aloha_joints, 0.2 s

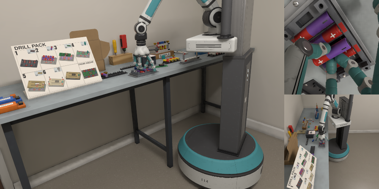R joints -42 30 115 -3 33 -25, 422 317 857, 3 -1 -100, 36 93 1, 13, tips 0 -16 146, 89 -29 145, 8 11 146, -8 11 146, -89 -29 145. Torso joints 668. Base. Camera -370 1470 1183, 54 -77 -34, -83 -55 -8
[-0.732, 0.528, 2.008, -0.050, 0.582, -0.432, 0.08, 0.000, -0.016, 0.146, 0.089, -0.029, 0.145, 0.008, 0.011, 0.146, -0.008, 0.011, 0.146, -0.089, -0.029, 0.145, 0.668, 0.000, 0.000, 0.000]

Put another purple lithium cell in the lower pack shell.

[-0.732, 0.529, 2.009, -0.050, 0.580, -0.432, 0.00, 0.000, -0.006, 0.140, 0.089, -0.029, 0.145, 0.009, 0.003, 0.143, -0.009, 0.003, 0.143, -0.089, -0.029, 0.145, 0.668, 0.000, 0.000, 0.000]
